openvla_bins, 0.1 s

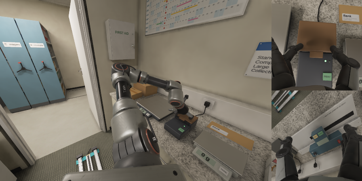R 619 202 35, 0 92 39, -7 -39 92, 126, tips 0 -75 145, 23 74 147, 0 74 147, -23 74 147. L 342 172 644, 53 57 63, 56 32 -76, 69, tips 0 44 145, 23 -102 130, 0 -43 147, -23 -102 129. Base. Camera 518, 0 -92 -39

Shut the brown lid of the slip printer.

128 128 128 128 128 128 255 128 128 128 128 128 128 128 128 128 128 128 128 122 119 119 128 128 128 176 128 132 128 128 128 128 128 125 127 128 128 128 128 128 128
